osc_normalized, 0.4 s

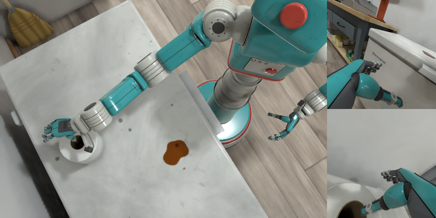R 406 -495 982, 31 -26 -91, 25 -91 35, 63, tips 10 -8 81, 14 69 82, 3 70 83, -8 70 80, -19 69 67. L 182 107 817, 20 -93 -31, -96 -25 14, 63, tips 10 8 81, 14 -69 82, 3 -70 83, -8 -70 80, -19 -69 68. Camera 448 -182 1865, -22 -6 -97, -25 97 -1

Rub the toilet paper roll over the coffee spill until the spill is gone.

[0.020, -0.008, -0.219, -0.002, 0.015, -0.001, -1.00, 0.000, 0.000, 0.000, 0.000, 0.000, 0.000, 0.000, 0.000, 0.000, 0.000, 0.000, 0.000, 0.000, 0.000, 0.000, 0.000, 0.000, 0.000, 0.000, 0.000, 0.000, -1.00, 0.000, 0.000, 0.000, 0.000, 0.000, 0.000, 0.000, 0.000, 0.000, 0.000, 0.000, 0.000, 0.000, 0.000, 0.000]
